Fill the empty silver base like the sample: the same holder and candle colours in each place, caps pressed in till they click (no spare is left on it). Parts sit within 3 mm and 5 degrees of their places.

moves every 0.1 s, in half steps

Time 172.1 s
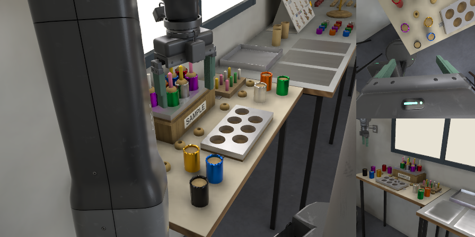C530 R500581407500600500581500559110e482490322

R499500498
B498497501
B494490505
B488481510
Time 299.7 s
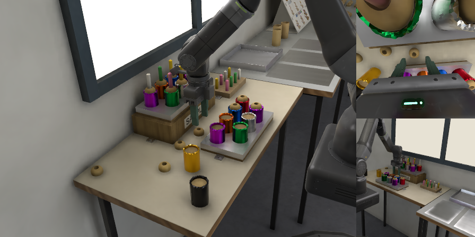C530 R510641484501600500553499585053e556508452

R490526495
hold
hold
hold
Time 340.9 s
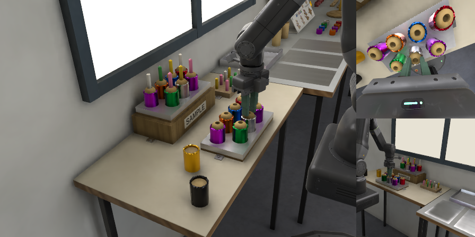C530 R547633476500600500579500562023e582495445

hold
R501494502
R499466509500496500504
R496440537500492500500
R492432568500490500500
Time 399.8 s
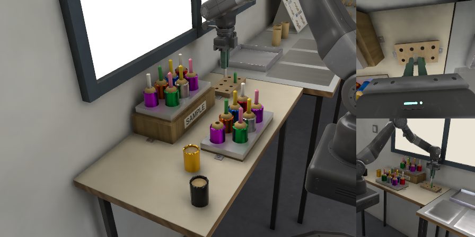C530 R539629563500600500553500585011e570520494

R483458400
R484468395
R484472395
R484472395
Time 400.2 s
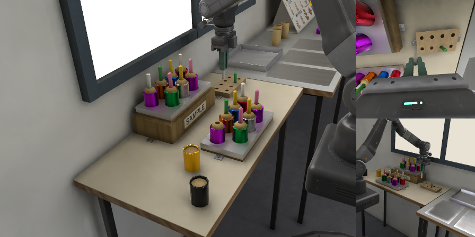C530 R535622541500600500553500585011e572509479

R484472395
R483472393
R483474393
R484474395
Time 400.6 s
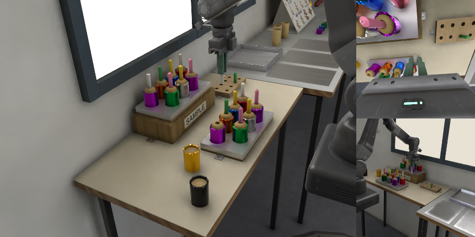C530 R531617519500600500553500585011e576501464

R483472398
R483472398
R484474395
R486474395
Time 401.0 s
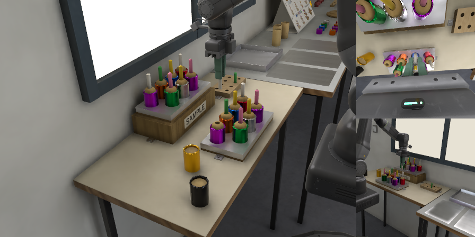C530 R527611496500600500553500585011e582496450

R484474395
R484478395
R484488395
R486512401
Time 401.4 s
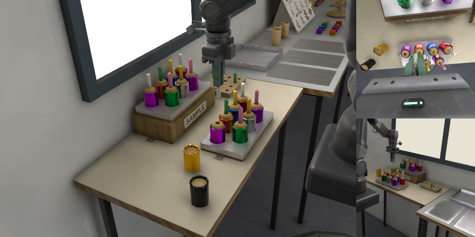C530 R523608474500600501553500585011e588493440

R486534414
R491548444
R495548474
R499530492
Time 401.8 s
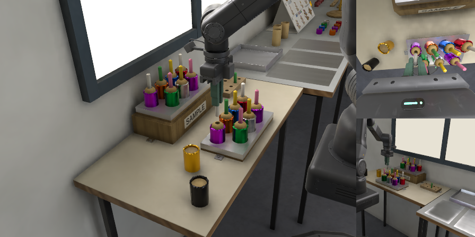C530 R521617463500600500553500585011e583494438

hold
hold
hold
R501500502
hold
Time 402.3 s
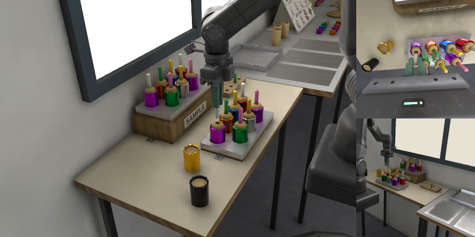C530 R521618463500600500553500585011e582494438

R501500502
R501500504
hold
hold
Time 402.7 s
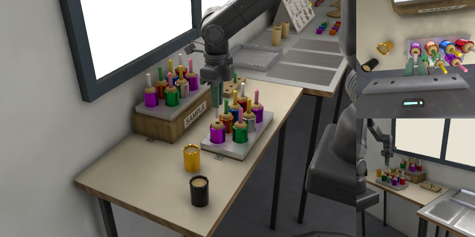C530 R521618464500600500553500585011e582494438

hold
R502514499
R502528499
R502530499
R502526499
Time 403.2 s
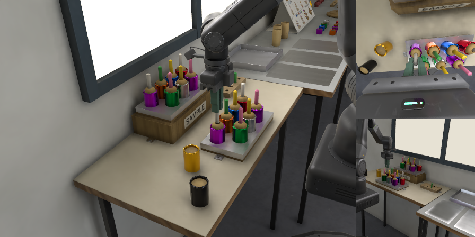C530 R521622464500600500553500585011e579495438

R502524499
R502524499
R502518499
hold
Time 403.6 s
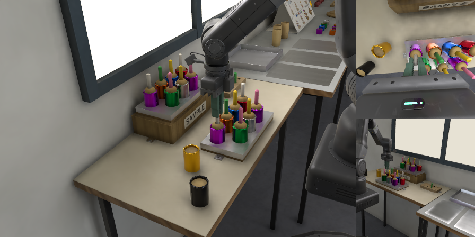C530 R521626464500600500553500585011e576496439

R503510501
hold
R503510501499500498511
R502506499
R502502499
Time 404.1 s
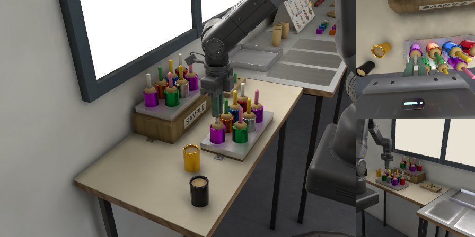C530 R521626464500600500553500585012e576496439

R502502499500500500500
hold
hold
hold
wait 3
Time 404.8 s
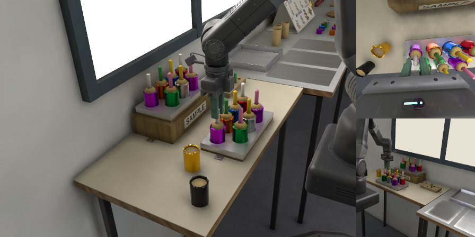C530 R522626464500600500553500585022e576496439

R502496499
hold
hold
hold
R502478499
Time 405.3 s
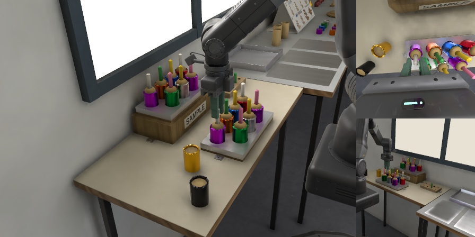C530 R522626464500600500553500585022e576496439

R503454501500500500540
R506430504500500500540
R510418511500500500540
R520418527500500500540
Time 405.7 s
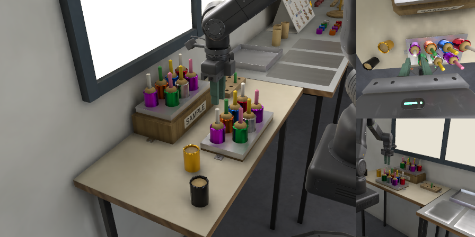C530 R522612465500600500553500585038e587493437

R531428540500500500540
R531448540500500500540
R526468531500500500534
R513486519
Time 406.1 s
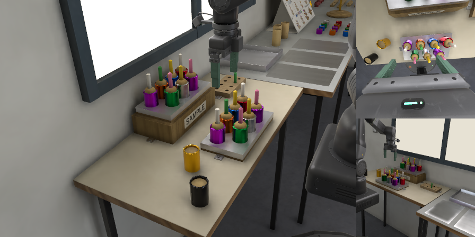C530 R529600472500600500553501585110e597491437

R505494507
hold
hold
hold
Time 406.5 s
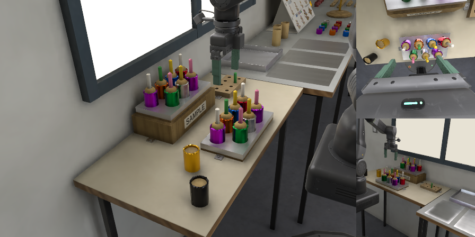C530 R529600473500600500553500585110e598490437

hold
hold
hold
hold
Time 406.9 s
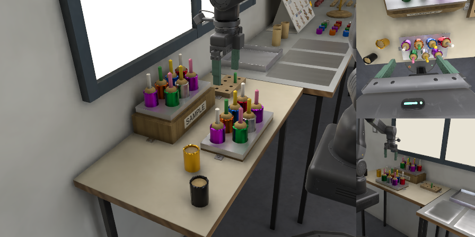C530 R529600473500600500553500585110e598490437

hold
hold
hold
hold
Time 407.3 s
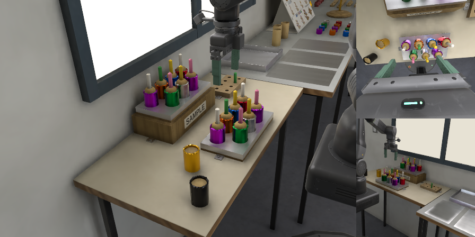C530 R529600473500600500553500585110e598490437

done
